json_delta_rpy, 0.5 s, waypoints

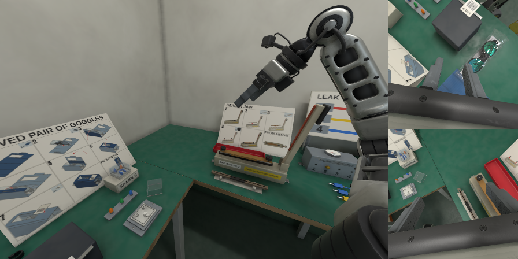R 343 -440 373, 65 11 -75, 19 -98 2, 110. L 477 231 200, -12 -50 -86, -85 50 -17, 36. Base. Head -37 22. Camera 114 -56 438, 74 -56 -37, -60 -80 0

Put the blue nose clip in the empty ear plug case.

{"right": {"position": {"x": -0.3, "y": -0.4, "z": 0.3}, "rotation": {"roll": -0.1, "pitch": -0.2, "yaw": -0.2}}, "left": {"position": {"x": 21.4, "y": 113.4, "z": -60.1}, "rotation": {"roll": 13.1, "pitch": -3.7, "yaw": -4.0}}, "base": {"forward": 0.1, "left": -0.1, "turn_left": 0.0}}
